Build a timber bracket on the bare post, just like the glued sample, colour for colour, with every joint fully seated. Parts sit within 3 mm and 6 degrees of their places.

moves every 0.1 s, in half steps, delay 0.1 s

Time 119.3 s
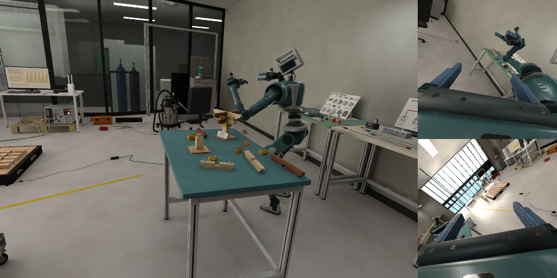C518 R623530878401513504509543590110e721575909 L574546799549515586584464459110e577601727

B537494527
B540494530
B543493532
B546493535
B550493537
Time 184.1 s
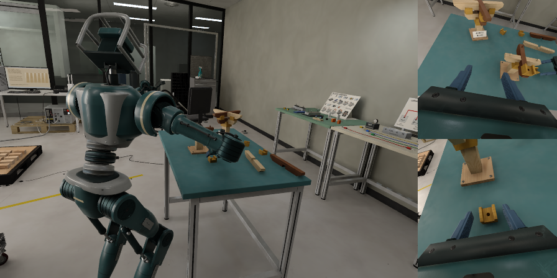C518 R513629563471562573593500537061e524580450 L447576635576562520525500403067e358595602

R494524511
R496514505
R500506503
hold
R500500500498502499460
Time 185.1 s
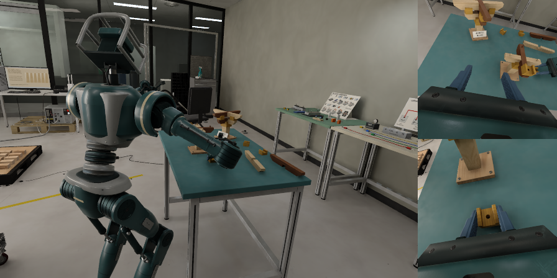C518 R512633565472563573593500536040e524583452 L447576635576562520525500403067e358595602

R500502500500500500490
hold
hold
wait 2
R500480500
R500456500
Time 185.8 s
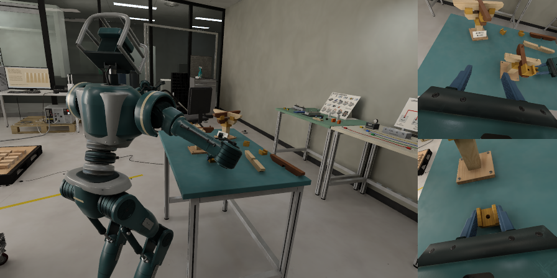C518 R512633565472563572593500536040e524583452 L447576635576562520525500403067e358595602

R500426503
R499410504
R494400511
R491398518
R487400528502502501500
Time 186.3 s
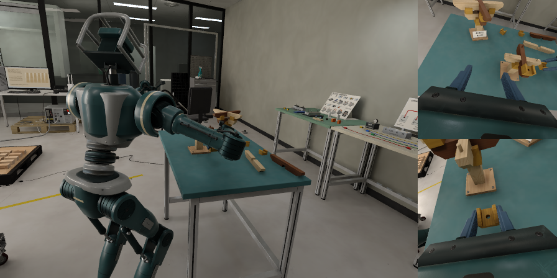C518 R512611567472563572593500536040e527573453 L447576635576562520525500403067e358595602

R482406537
R479424544500502500500
R479442547
R480462543500502500500
R480472540
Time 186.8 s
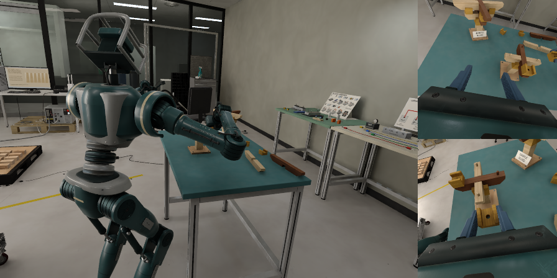C518 R507591577473563573594500534040e529581468 L447576635576562520525500403067e358595602

R476474552500502500500
R469472567500504500500
R461474581
R462480584
R466490572501502498500
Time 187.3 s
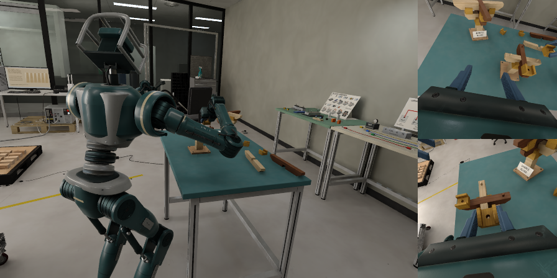C518 R500585592475563573595500532040e528585487 L447576635576562520525500403067e358595602

R473498560501504498500
R477502550
R477504550502502501500
R473512562502502501500
R471520571
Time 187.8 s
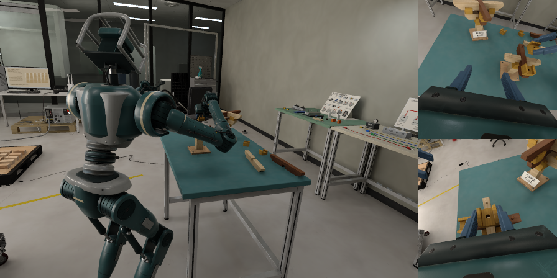C518 R493584608476563574595500530040e524586505 L447576635576562520525500403067e358595602

R475524564500502500500
R482524547
R490518527
R496510512
hold
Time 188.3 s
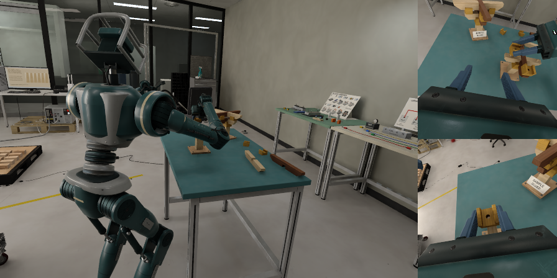C518 R487590623477563574596500529040e517588517 L447576635576562520525500403067e358595602

hold
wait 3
R500502500
R502506501
R502510501
R502512501500502500500
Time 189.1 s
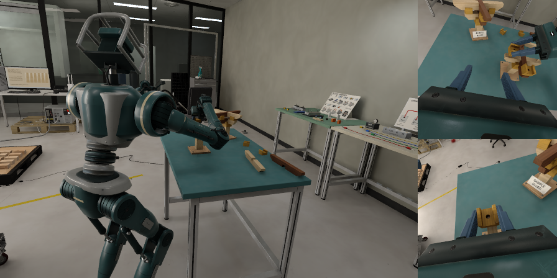C518 R487591623477563574596500529040e517588517 L447576635576562520525500403067e358595602

R500512500
R500512500
R500512500
R500510500
R500510500
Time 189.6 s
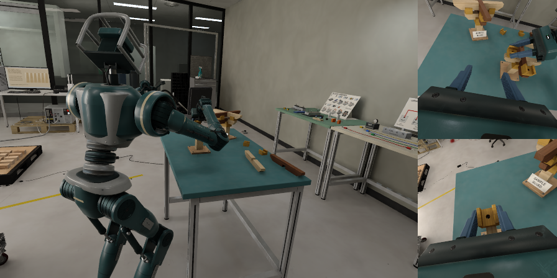C518 R487594623478563574596500528040e517590516 L447576635576562520525500403067e358595602

R501510498
R501510498
hold
hold
R500500500500500500515
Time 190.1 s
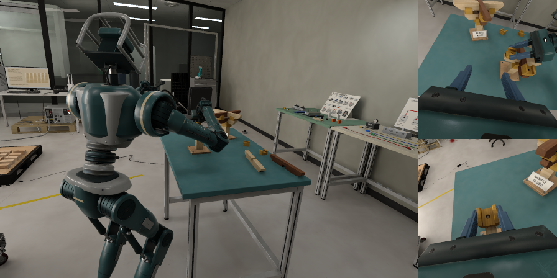C518 R488596623478563575596500528040e517590515 L447576635576562520525500403067e358595602

hold
hold
hold
R500498497
R504488485
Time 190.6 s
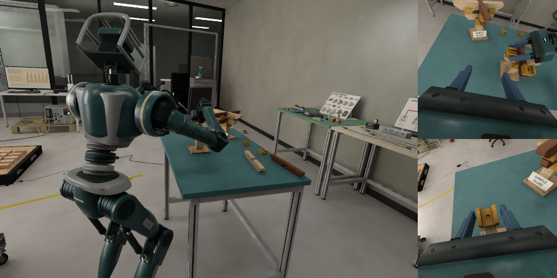C518 R488596623478563574596500528055e517590515 L447576635576562520525500403067e358595602

R509474469
R509460449
R508454433500498500495
R501460428500486500500
R493470430502472501500
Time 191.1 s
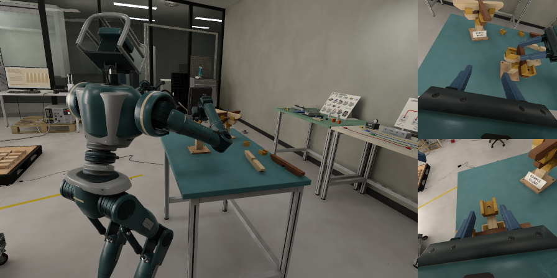C518 R489587610477563574595500530051e523587506 L447576635576562520525500403067e358595602

R486480429502464501500
R481484428502464501500e513500452
R481486428502464501500
R481486428502462501500
R480486427502462504500
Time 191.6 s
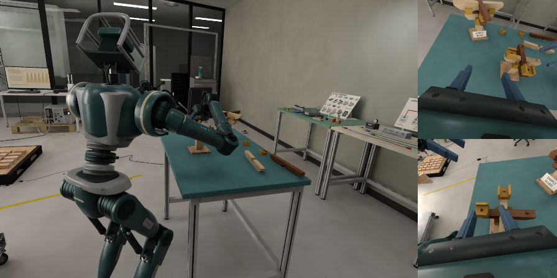C518 R486582593457561566584500555050e526587495 L447576635576562519525500403067e358595601

R481488426502464504500
R481486426503464502500
R483486427502462501500
R481486428500464503500
R483488432500466503500
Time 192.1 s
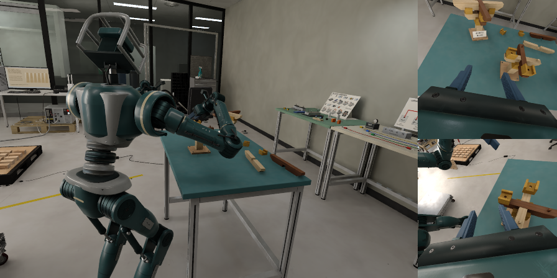C518 R480578572435559548559500581050e528585483 L447576635576562520525500403067e358595601

R487490445500472503500
R490492460500480503500
R495496476502488501500
R498500489500494500500
hold
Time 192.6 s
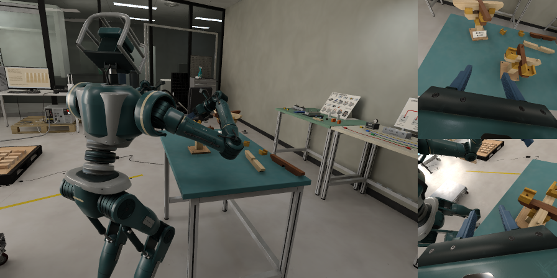C518 R477576561426558536544499590050e529585479 L447576635576562520525500403067e358595601

hold
hold
B497499504
B493498511
R498498499 B488497519
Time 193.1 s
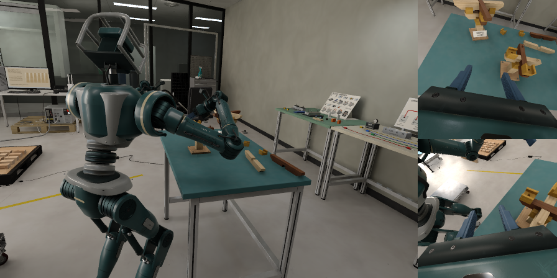C518 R476576561426558534541500591050e529585480 L445576634575563521527500404067e356595600

B483496527
B478494535
B473493543
B468491550
B464490556
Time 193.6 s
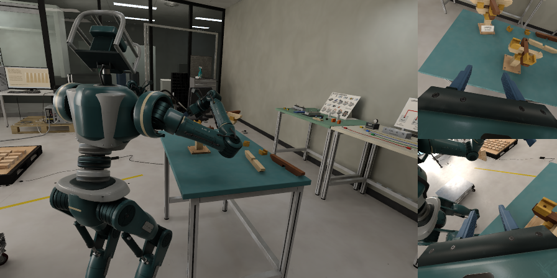C518 R464576558422558523529500596050e527585485 L423576627572562531540500408067e340595580

B461489561
B458488567
B455486572
B453485576
B451485579
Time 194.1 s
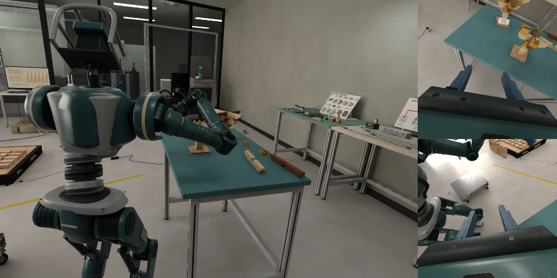C518 R443576548418558503504500600050e522585494 L386576604562562548561500421067e318595539

B449485582
B448484584
B447483585
B447483585
B447484585
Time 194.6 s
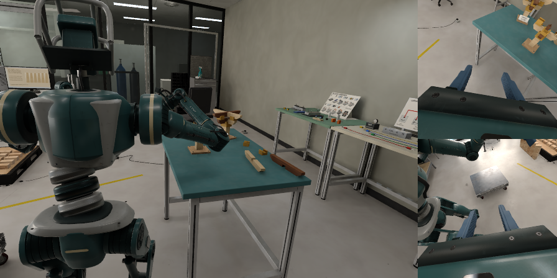C518 R424576532421558480476500597050e516585501 L353576570546562563581500441067e306595494

B448484583
B449484581
B451485578
B453486575
B456487571
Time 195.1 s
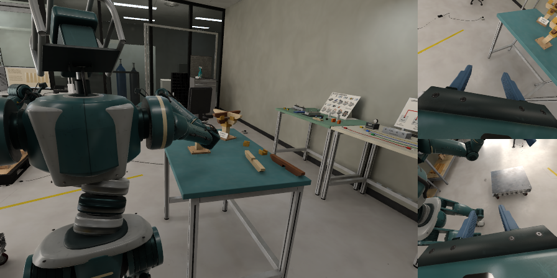C518 R408576507431558456446500584050e504585508 L329576520523562575595500470067e310595427

L500500500499500502500 B459488566
B462489560
B466490554
B470492548
B475493541
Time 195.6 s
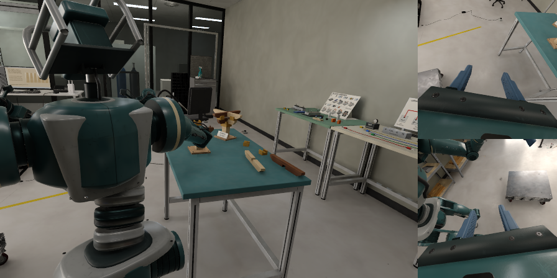C518 R402576488442558442429500570050e496585510 L322576484506563578600500491067e324595389

B479495533
B484496525
B489497517
B494498509
B498499504
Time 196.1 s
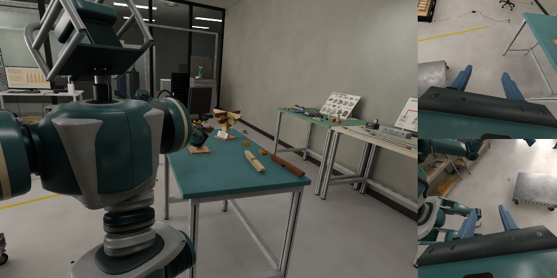C518 R401576481447558437423500564050e493585510 L322576470500563578600500500067e331595376

B497499502
B494497503
B489494506
B485491508
B482489510
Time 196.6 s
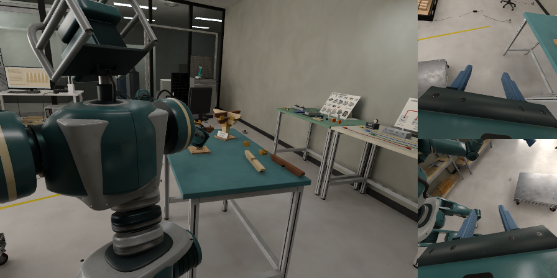C518 R404576479449558436422500563050e495585510 L325576467499563578600500502067e336595373

B479488512
B475486514
B471484515
B468482517
B466480519
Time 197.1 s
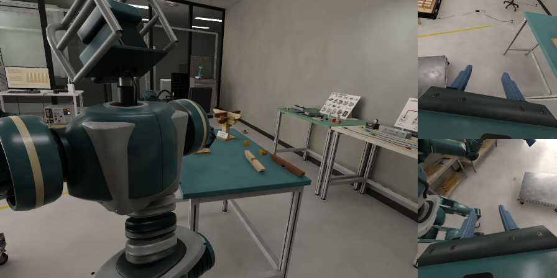C518 R413576474452558434419500559050e502585509 L335576458495563578600500506067e348595366

B463478521
B460476522
B457474524
B454472526
B451471527
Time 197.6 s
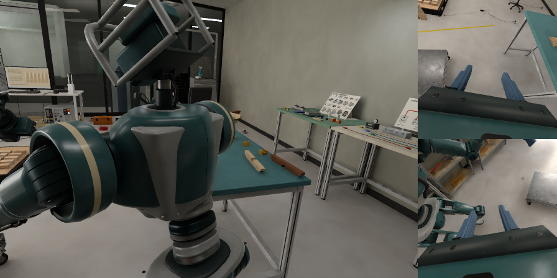C518 R433576466458558430414500552050e519585509 L356576443488563577599500515067e380595351

B449470528
B447469529
B445467531
B443465532
B441464533
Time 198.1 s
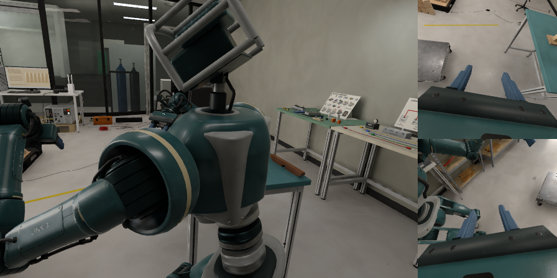C518 R457576458466558426409500542050e538585510 L383576426480563575597500526067e418595338

B440464533
B438463534
B437462535
B436461536
B436460536
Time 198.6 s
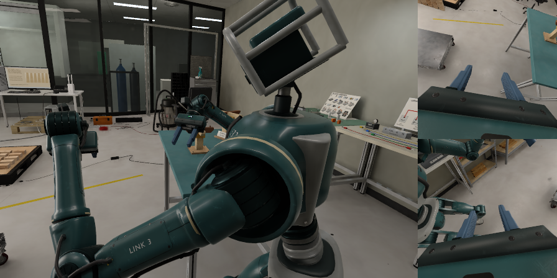C518 R487576452476558422405500530050e560585514 L418576411470563572592500538067e463595328

B435460537
B434460537
B433460537
B433460537
B434460537
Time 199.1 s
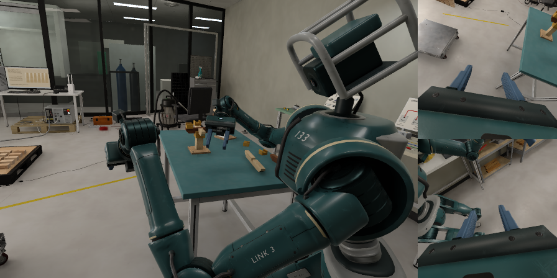C518 R519576450486558419401500516050e583585522 L456576401461563567586500551067e512595324

B435460537
B435460536
L499500502 B435460536
B436461536
B437462535
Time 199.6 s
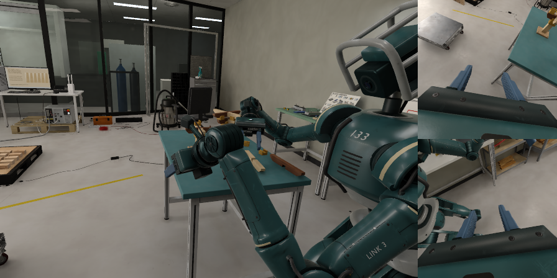C518 R550576453497558418400500503050e604585533 L494576395452563561579500562067e560595327

B439463534
B440464533
B442465533
B443466532
B445467530
